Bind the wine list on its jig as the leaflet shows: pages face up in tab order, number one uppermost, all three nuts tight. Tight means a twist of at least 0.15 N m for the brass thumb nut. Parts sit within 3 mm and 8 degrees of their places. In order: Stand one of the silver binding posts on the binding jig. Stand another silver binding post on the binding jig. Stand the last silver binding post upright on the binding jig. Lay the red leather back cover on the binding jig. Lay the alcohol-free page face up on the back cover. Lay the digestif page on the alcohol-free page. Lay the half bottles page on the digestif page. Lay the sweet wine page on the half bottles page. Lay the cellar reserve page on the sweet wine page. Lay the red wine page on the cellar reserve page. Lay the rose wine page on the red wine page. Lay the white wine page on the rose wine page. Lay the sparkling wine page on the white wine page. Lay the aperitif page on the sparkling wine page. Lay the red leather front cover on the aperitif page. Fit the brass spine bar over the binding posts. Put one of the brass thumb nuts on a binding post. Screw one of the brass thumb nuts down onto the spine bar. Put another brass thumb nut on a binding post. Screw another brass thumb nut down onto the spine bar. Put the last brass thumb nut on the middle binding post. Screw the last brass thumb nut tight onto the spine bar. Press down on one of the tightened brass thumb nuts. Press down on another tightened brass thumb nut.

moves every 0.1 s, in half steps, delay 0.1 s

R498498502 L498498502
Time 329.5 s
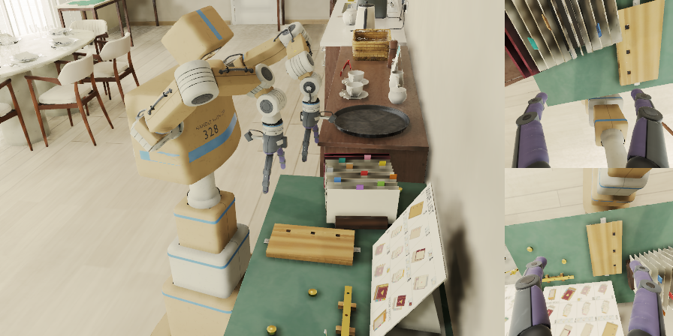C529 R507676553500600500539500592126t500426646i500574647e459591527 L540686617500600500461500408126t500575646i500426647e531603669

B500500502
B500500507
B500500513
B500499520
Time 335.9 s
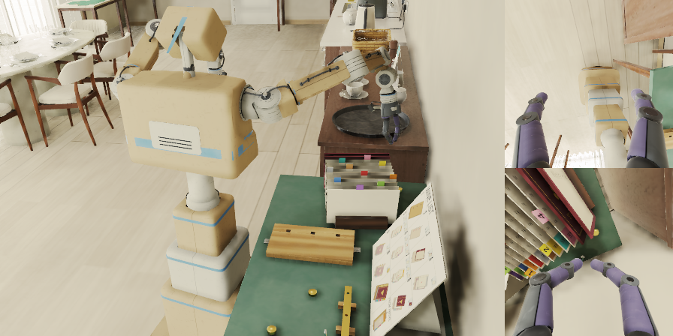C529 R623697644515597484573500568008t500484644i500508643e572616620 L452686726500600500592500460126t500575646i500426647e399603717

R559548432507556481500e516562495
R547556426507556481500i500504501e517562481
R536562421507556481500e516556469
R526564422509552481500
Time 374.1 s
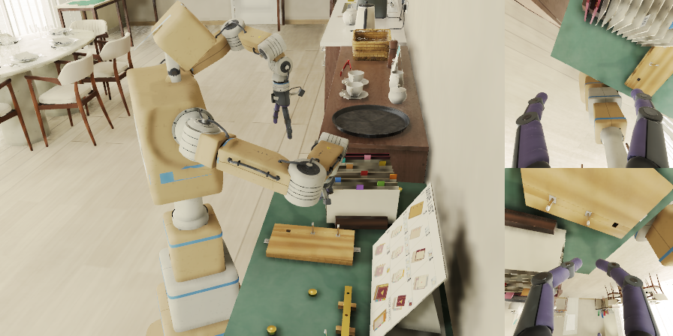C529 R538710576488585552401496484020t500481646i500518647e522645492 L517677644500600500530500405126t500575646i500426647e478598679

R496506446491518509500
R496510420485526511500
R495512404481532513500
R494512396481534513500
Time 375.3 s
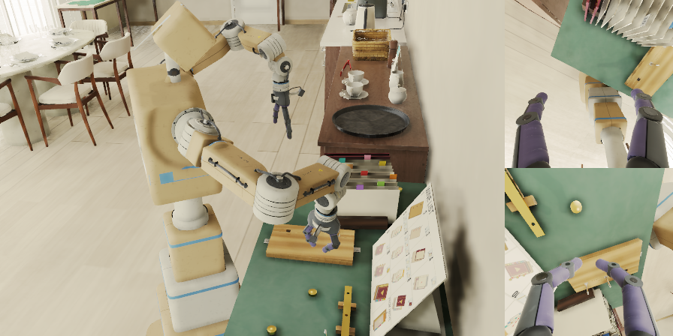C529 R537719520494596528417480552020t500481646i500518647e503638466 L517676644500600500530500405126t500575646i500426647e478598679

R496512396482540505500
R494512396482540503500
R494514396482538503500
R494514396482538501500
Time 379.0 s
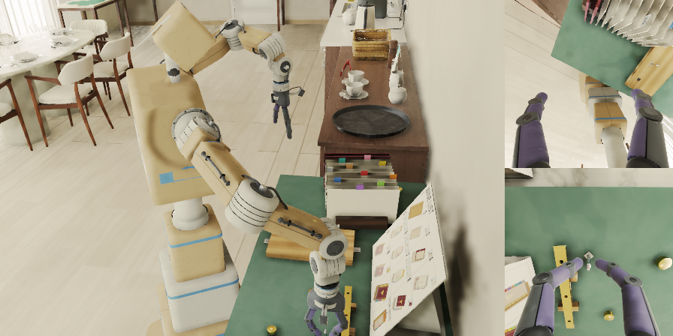C529 R534742463500600500403500526016t500484646i500516647e491638458 L517676644500600500530500405126t500575646i500426647e478598679

Rt500506500i500494500
Rt500506500i500495500
Rt500506500i500494500
Rt500502499i500498499
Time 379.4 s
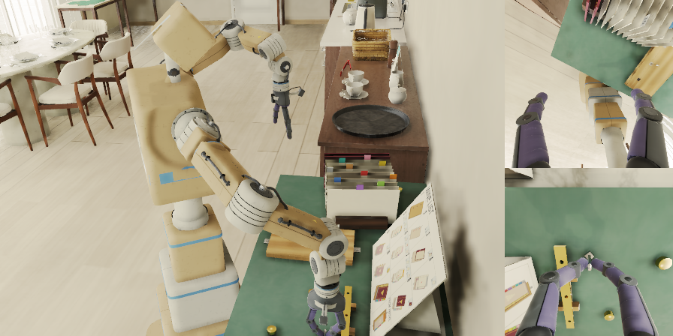C529 R534742463500600500403500526004t500491647i500511647e491638458 L517676644500600500530500405126t500575646i500426647e478598679

Rt500504498i500493497
Rt500507496i500489494
Ri500489495
Rt500507497
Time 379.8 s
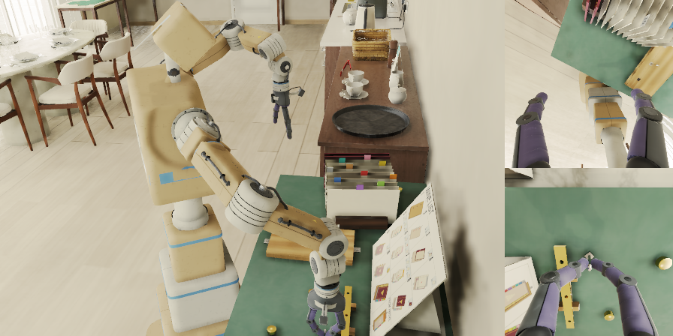C529 R534742463500600500403500526001t500492646i500510646e491638458 L517676644500600500530500405126t500575646i500426647e478598679

hold
hold
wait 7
R496482502
R496456506
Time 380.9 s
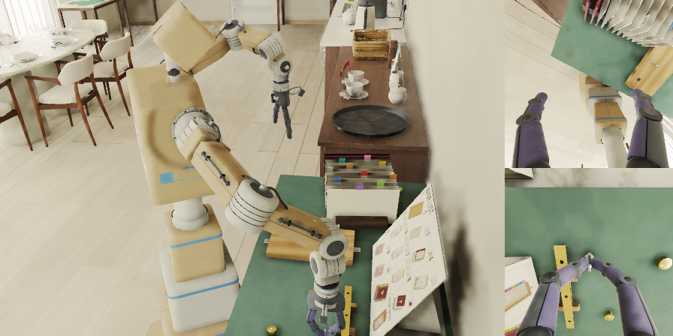C529 R534742463500600500403500526001t500492646i500510646e491638458 L517676644500600500530500405126t500575646i500426647e478598679

R494444529498504502500
R489452565496510504500
R487468591494516506500
R486482605495518508500
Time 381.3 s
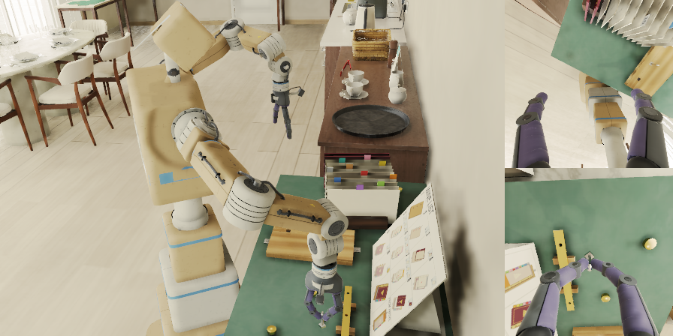C529 R532732472499600498405499531001t500492646i500510646e490635457 L517676644500600500530500405126t500575646i500426647e478598679

R486492611495520508500
R486496611495520508500e564530548
R484494613495520508500e570520557
R484492611495520508500e573514567
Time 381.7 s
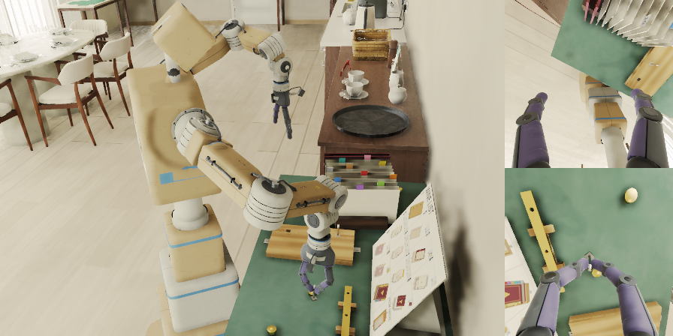C529 R530731495493600495411496544001t500492646i500510646e500640464 L517677644500600500530500405126t500575646i500426647e478598679

R484494613493520509500e576508579
R484494613492520507500e577502591
R484494613492520507500e571496599
R482494612492520507500e564484604
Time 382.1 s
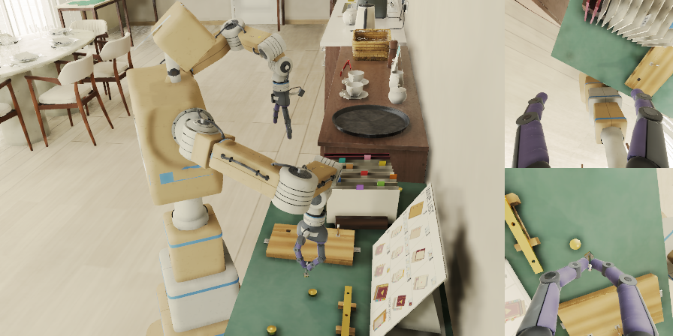C529 R527730519487599491418494557001t500492646i500510646e515642479 L517677644500600500530500405126t500575646i500426647e478598679

R484494611492520507500e556478614
R484494611492520507500e547474621
R484494609492520507500e535474626
R484492611492520505500e523472629
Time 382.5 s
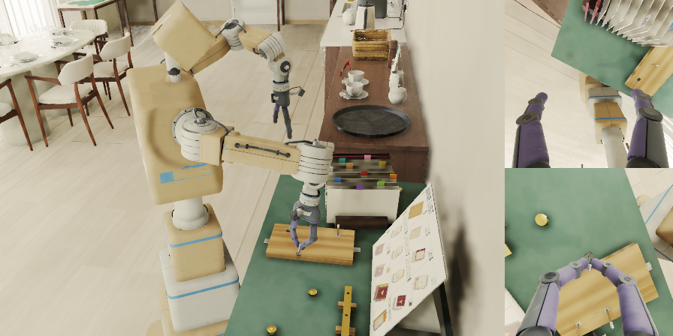C529 R524730543480597487428494569001t500492646i500510646e527638503 L517676644500600500530500405126t500575646i500426647e478598679

R484492613492518505500e510472632
R484494611492518505500e498480633
R486496609490518505500e481494628
R486498607490518503500e469508623
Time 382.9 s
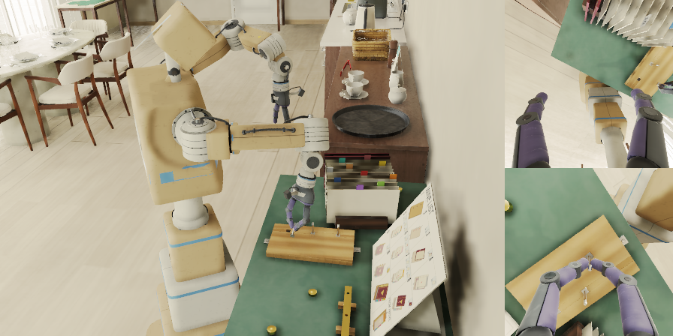C529 R521729566475595484438497578001t500492646i500510646e530632531 L517676644500600500530500405126t500575646i500426647e478598679

R486510585494516502500i500491497
R490528551t500504498i500494498
R495532518500502500500t500505498i500493498
R498516502i500492497
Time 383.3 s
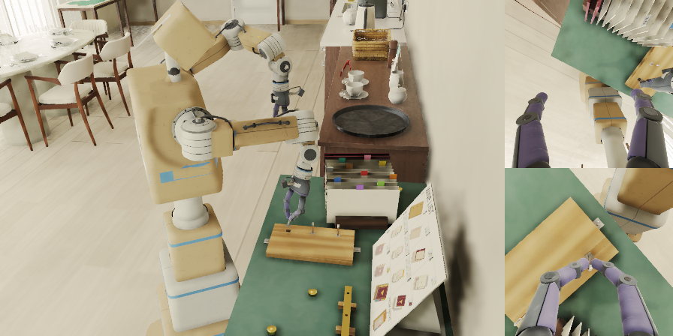C529 R519733582471594482445499584002t500492646i500510647e524636551 L517677644500600500530500405126t500575646i500426647e478598679

hold
R498498498t500504499i500494498
hold
hold
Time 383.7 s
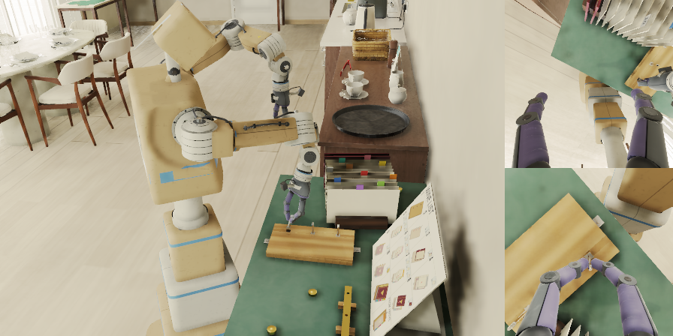C529 R520735582471594482445499584002t500492646i500510647e523638553 L517676644500600500530500405126t500575646i500426647e478598679

Rt500504498
hold
R498498494
hold
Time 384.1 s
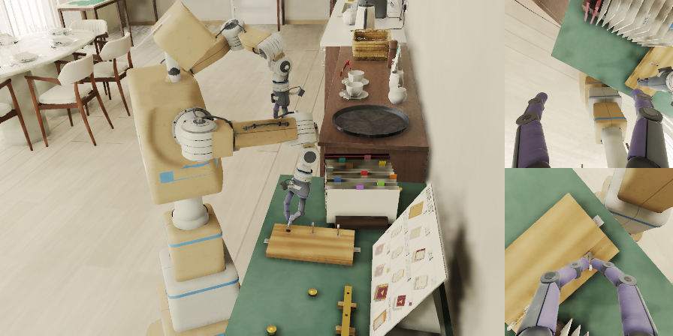C529 R520735582472594482445499584002t500492646i500511647e523638553 L517676644500600500530500405126t500575646i500426647e478598679

hold
hold
R498502496500502504500
R498508496501502508500
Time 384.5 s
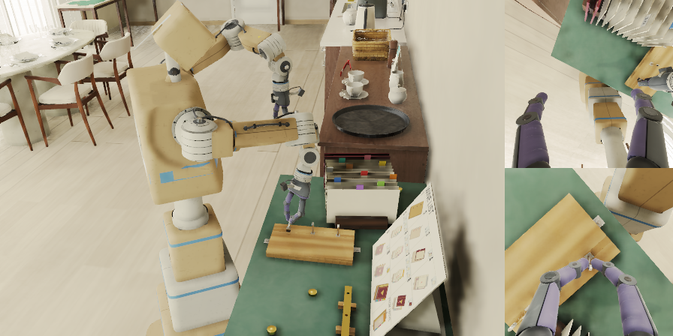C529 R520735582471594482445499584002t500492646i500511647e524638552 L517676644500600500530500405126t500575646i500426647e478598679

R498508498
R496506500
R496502502
R498498504
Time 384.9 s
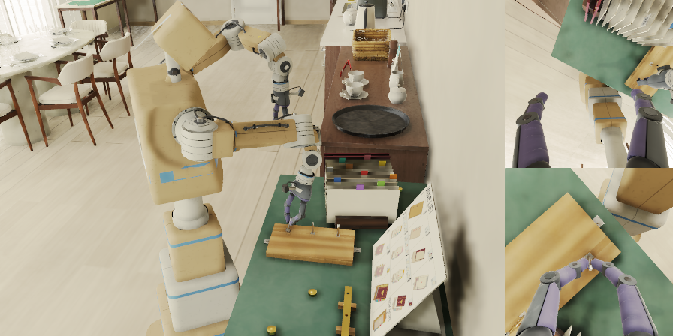C529 R519737582468593482446497584002t500492646i500511647e523640554 L517676644500600500530500405126t500575646i500426647e478598679

R500498504
R502498500502500498500
R504496498
R504496496502500496500
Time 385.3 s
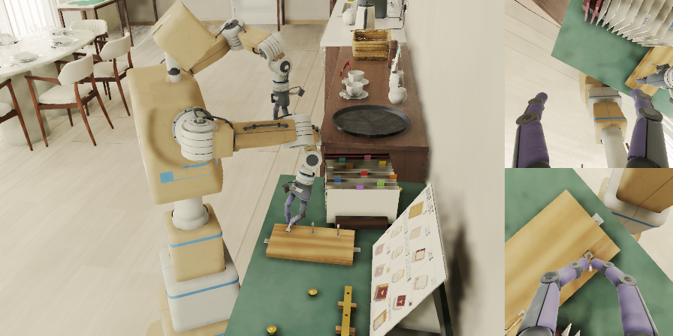C529 R520737582469593483446497584002t500492646i500511647e522640554 L517676644500600500530500405126t500575646i500426647e478598679

R498498496504500494500
R494498494507500491500
R494496494507500489500
R494496494507500487500
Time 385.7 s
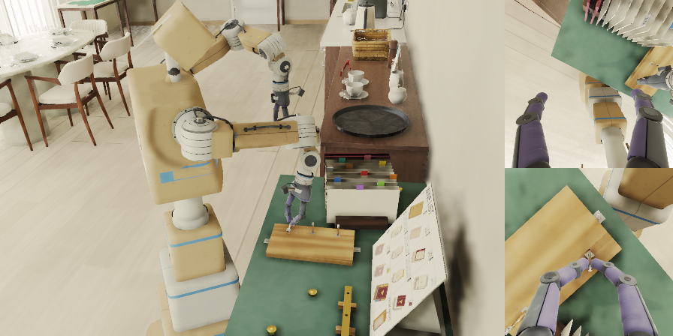C529 R520737582473595486446497584002t500492646i500511647e524639550 L517676644500600500530500405126t500575646i500426647e478598679

R494496494507500487500
R494496496507500489500
R494498496507500489500
R492498497507500489500
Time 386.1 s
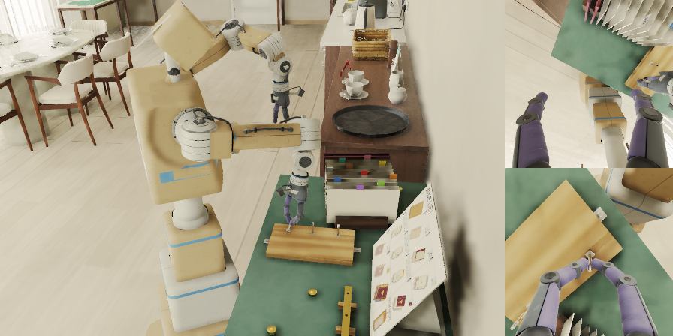C529 R520737581482598491445497584002t500492646i500511647e527638544 L517676644500600500530500405126t500575646i500426647e478598679

R492498497507500489500
R494498494507500489500
R494498494507500489500
R492498495507500489500
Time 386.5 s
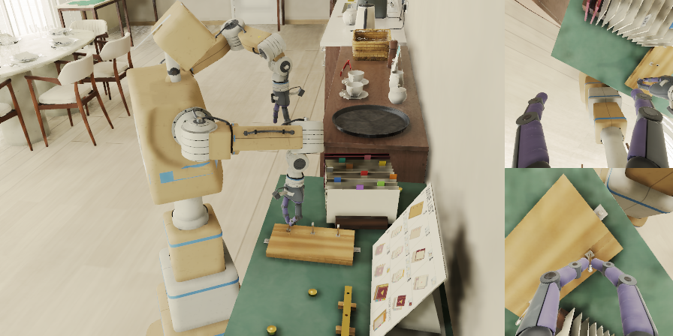C529 R519737581490599496445497584002t500492646i500511647e528638539 L517676644500600500530500405126t500575646i500426647e478598679

R492500495507500489500
R492500495507500489500i500493497
R494500494507500487500i500491496
R494500494507502489500t500504498
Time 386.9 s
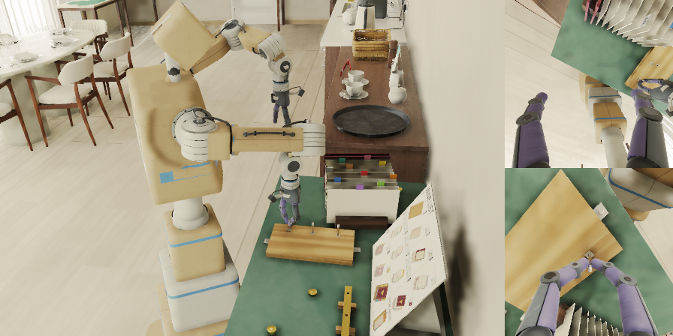C529 R518737580498600502445497583002t500492646i500510647e529638536 L517676644500600500530500405126t500575646i500426647e478598679

R494500496504500494500t500505498i500490496
Rt500506498i500489496
hold
hold
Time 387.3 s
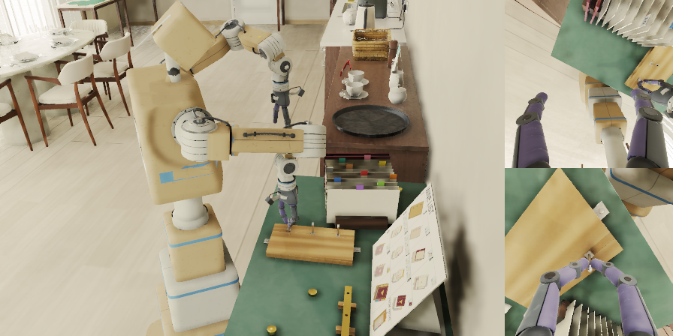C529 R517737580502600504445497583001t500492646i500510647e529638534 L517676644500600500530500405126t500575646i500426647e478598679

R502494500496500504500t500506497
R504486502493500511500
R504486504487500519500
R504492504484500525500
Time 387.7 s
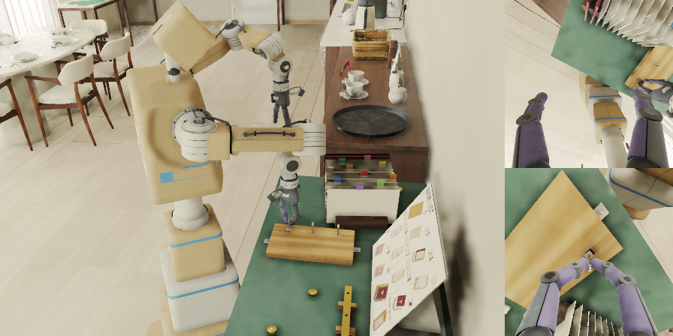C529 R518736580497600501445497584001t500492646i500510647e529638535 L517676644500600500530500405126t500575646i500426647e478598679

R504494506484500527500t500505498i500492497
R504494506482500527500t500503499i500494498
R504496504482500525500
R502496504486500523500
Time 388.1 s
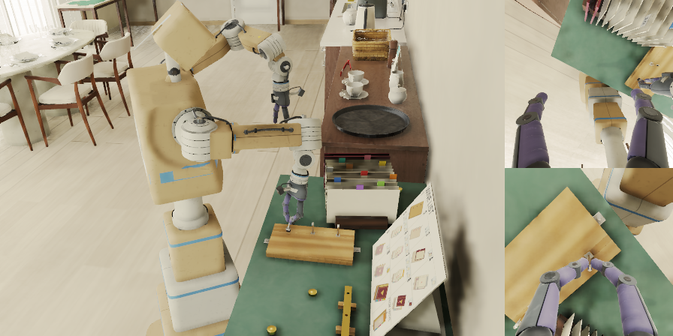C529 R519735581477597488446497584002t500491646i500510647e527638544 L517676644500600500530500405126t500575646i500426647e478598679

R500496504491500515500
hold
hold
hold
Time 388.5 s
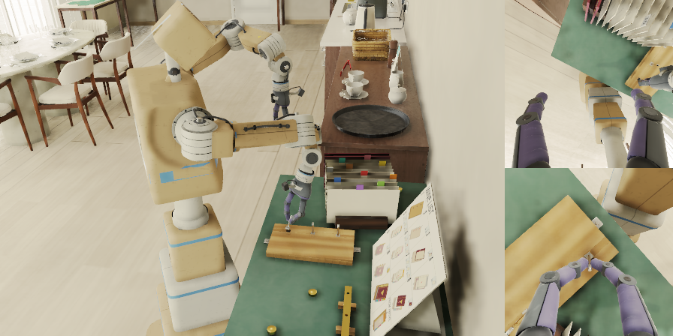C529 R519735582468593483446497584002t500491646i500510647e523639552 L517676644500600500530500405126t500575646i500426647e478598679

R498502496500498494500
R496508496501496492500
R496508498502498494500
R498506500
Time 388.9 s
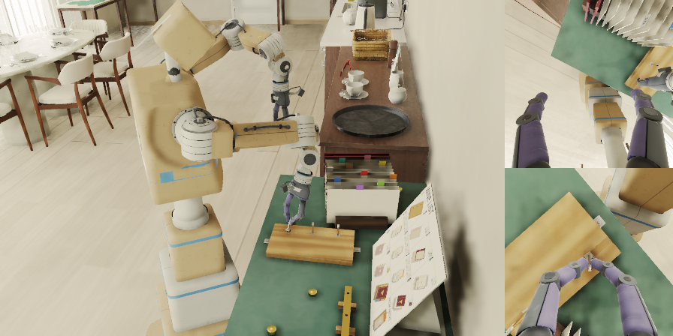C529 R519736581472594483444498583002t500491646i500510647e524639551 L517676644500600500530500405126t500575646i500426647e478598679

R500502502
R498498504
R498496504
R500498502502500498500
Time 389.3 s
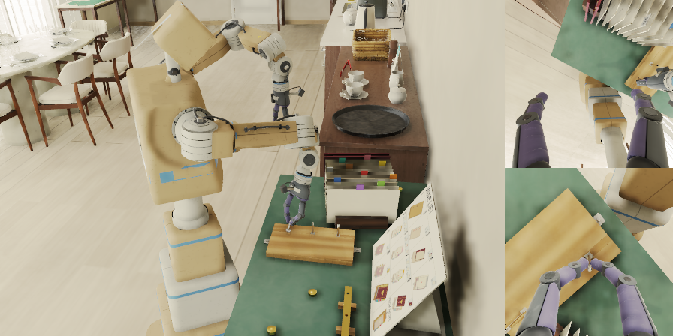C529 R520737582472595483445499583002t500491646i500510647e523640552 L517676644500600500530500405126t500575646i500426647e478598679

R504498500
R504496496502500496500
R500496494504500494500
R496498494505500492500
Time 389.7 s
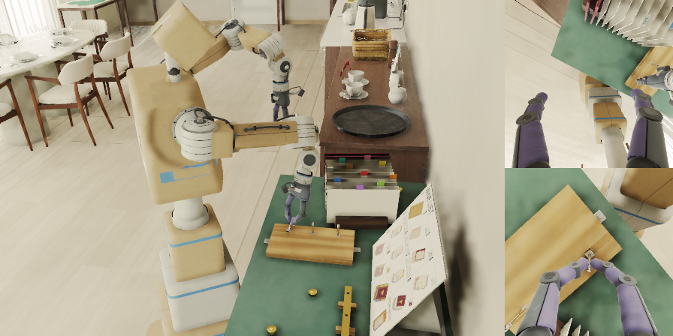C529 R521737582474595484444499583002t500491646i500510647e524640552 L517676644500600500530500405126t500575646i500426647e478598679

R494498496507500489500
R494496496507500487500
R494496496507500489500
R492496497507500489500
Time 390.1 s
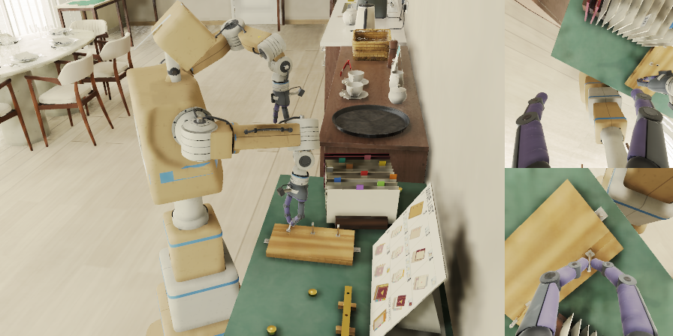C529 R520737582482598489444499583002t500491646i500510647e526639546 L517676644500600500530500405126t500575646i500426647e478598679

R492498495507500489500e507492481
R494498496507500489500
R494498494507500489500
R492498495507500487500
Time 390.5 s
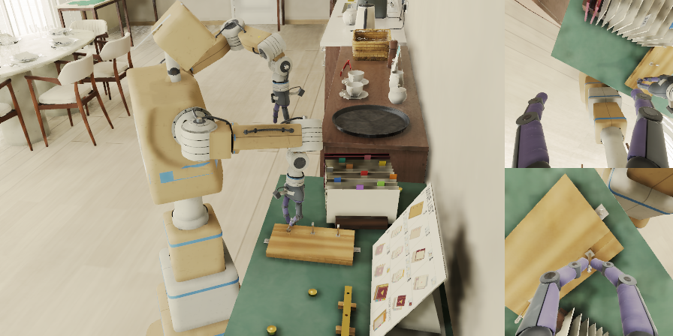C529 R519737581490599494444499583002t500491646i500510647e527638542 L517676644500600500530500405126t500575646i500426647e478598679

R492498495507500487500
R492500497507500489500
R494500496507500489500t500505498i500492497
R494500494507500489500i500491496
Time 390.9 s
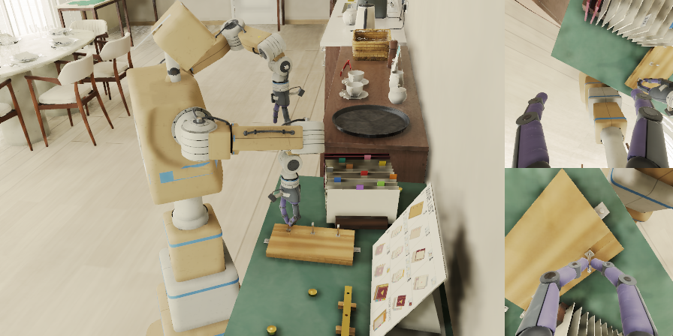C529 R518737581498600500444499583002t500492646i500510647e528638538 L517676644500600500530500405126t500575646i500426647e478598679

R494502494507500489500t500506498i500490496
R492502495507500489500t500507497i500490495
Ri500489495
hold
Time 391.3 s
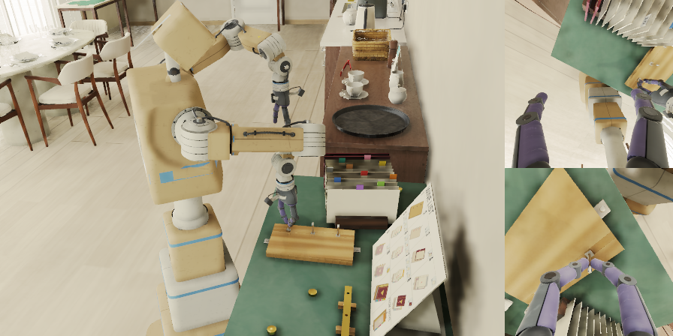C529 R517737580506600505444499583001t500492646i500510646e529638535 L517676644500600500530500405126t500575646i500426647e478598679

Ri500489496
hold
hold
R500492500496500504500
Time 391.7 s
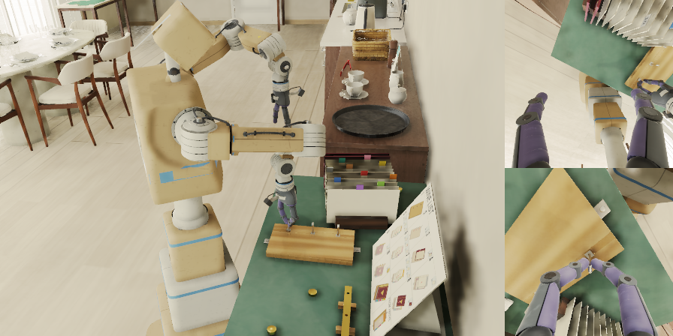C529 R517737580506600505444499583001t500492646i500510647e529638535 L517676644500600500530500405126t500575646i500426647e478598679

R502486500493500511500
R504488504489500519500t500505498i500490496
R504492504484500523500t500503499i500493498
R504494504482500525500i500494498
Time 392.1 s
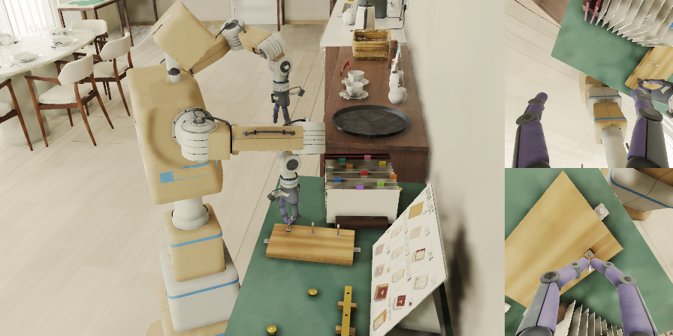C529 R518736580496600499444499583001t500492646i500510647e529637536 L517676644500600500530500405126t500575646i500426647e478598679

R504494506482500527500
R504496506482500527500
R504496504484500525500
R500496502491500515500
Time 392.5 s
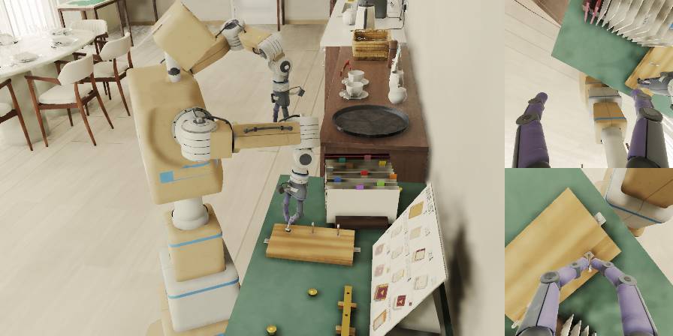C529 R519735581476596486445499583002t500492646i500510647e526638546 L517676644500600500530500405126t500575646i500426647e478598679

R498496500
hold
hold
R498502498504500494500
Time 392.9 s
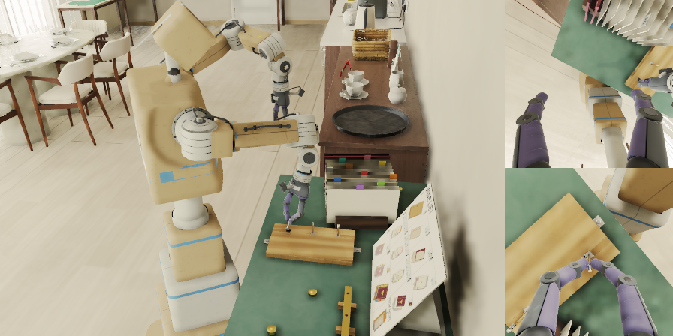C529 R519735581472595483445498583002t500492646i500510647e524638551 L517676644500600500530500405126t500575646i500426647e478598679

R498506500505498490500
R496506498503498492500
R496506498504500494500
R498504502
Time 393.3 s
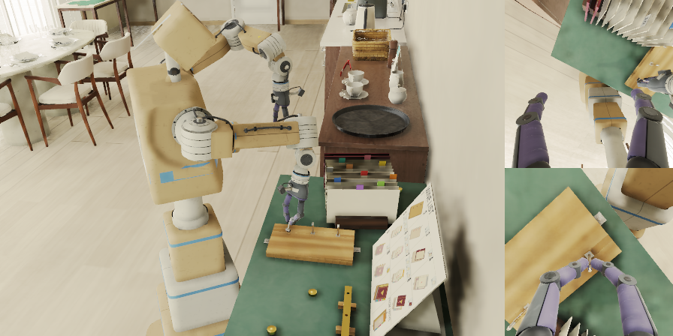C529 R519736582477596485444499583002t500492646i500510647e525639549 L517676644500600500530500405126t500575646i500426647e478598679

R500500504
R500498504
R500498504
R502498500
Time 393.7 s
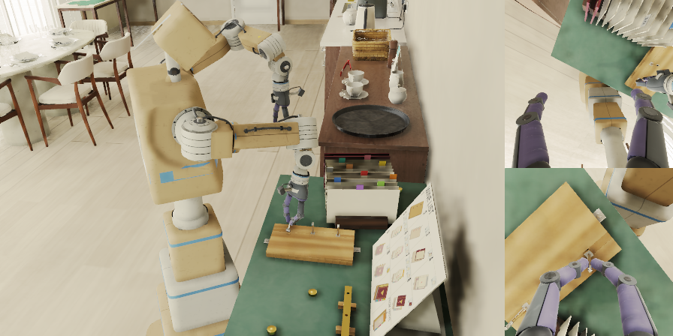C529 R520737583478597486444499583002t500492646i500510647e525639549 L517676644500600500530500405126t500575646i500426647e478598679

R504496498502500498500
R502496496504500494500
R498498496505500492500
R494498494507500489500
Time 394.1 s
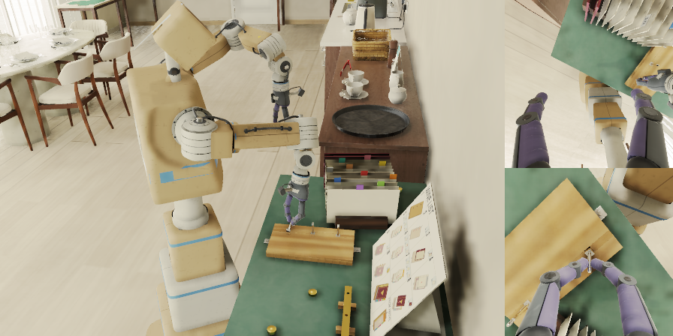C529 R521737583481597488444499583002t500492646i500510647e525639548 L517676644500600500530500405126t500575646i500426647e478598679

R494496494507500489500
R494496496507500487500
R494498496507500487500
R492498497507500489500
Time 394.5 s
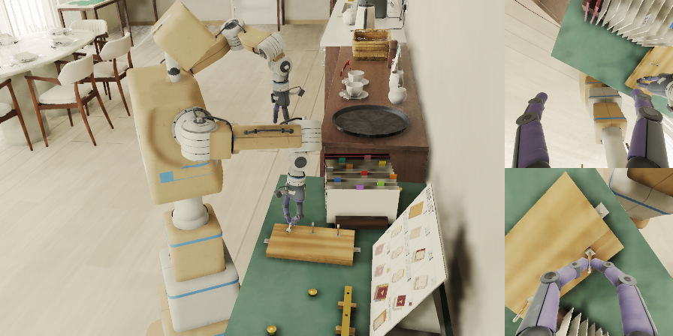C529 R520737582489599493444500583002t500492646i500510647e527638543 L517676644500600500530500405126t500575646i500426647e478598679

R492498497507500489500
R494498496507500487500
R494498494507500487500e503496490
R492498495507500489500
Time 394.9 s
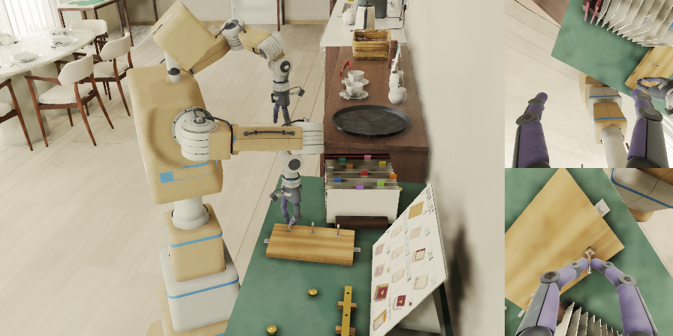C529 R519737582498600498444500583002t500492646i500510647e528638539 L517676644500600500530500405126t500575646i500426647e478598679

R492498495509500489500
R492500495509500489500
R492500497507500487500t500504498i500492497
R492502497507500487500t500505498i500491496
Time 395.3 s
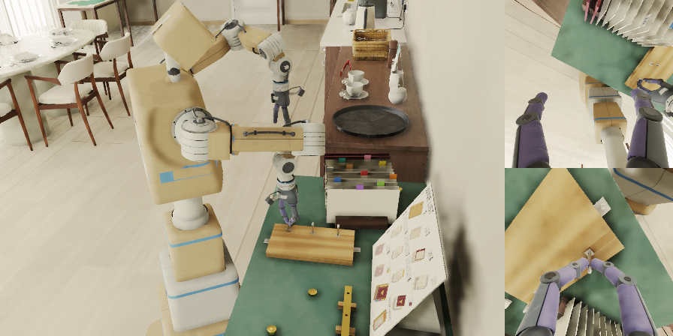C529 R518737581506600504444500583002t500492646i500510647e529638536 L517676644500600500530500405126t500575646i500426647e478598679

R492502495507500489500i500490496
Rt500506498
R498500496500500498500t500506497i500489495
hold
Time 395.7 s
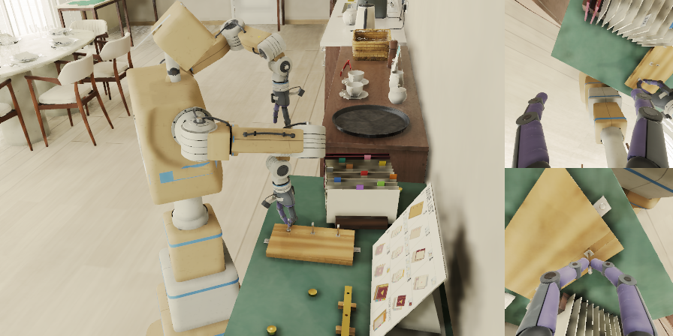C529 R517737581512599508444500583001t500492646i500510647e529639534 L517676644500600500530500405126t500575646i500426647e478598679

hold
R498500498504500494500
R498498498505500490500
R498498496505494490500
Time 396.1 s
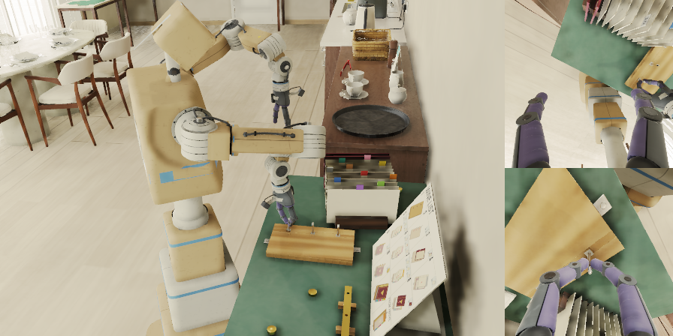C529 R517737581515598510444500583001t500492646i500510646e529639534 L517677644500600500530500405126t500575646i500426647e478598679

R496498496505488492500
R498498496506486494500t500506498i500490496
R498500498504488496500i500489496
R498500498502502496500t500505498i500492497
